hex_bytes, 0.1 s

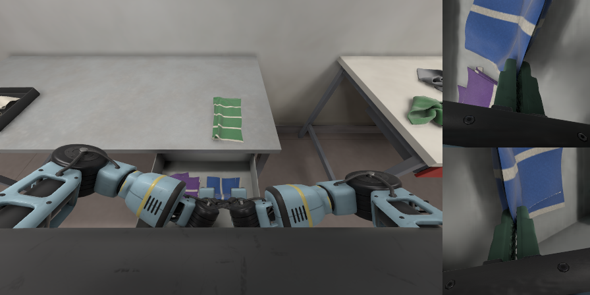R 53 608 181, -4 87 49, -1 -49 87, 4. L -42 607 183, 4 86 50, 1 50 -86, 3. Base. Head 0 55. Camera 1308, 0 82 57, 100 0 0

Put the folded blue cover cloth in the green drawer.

8008098038007F47F4C808017FF8007E47F080EC7B800800800800800
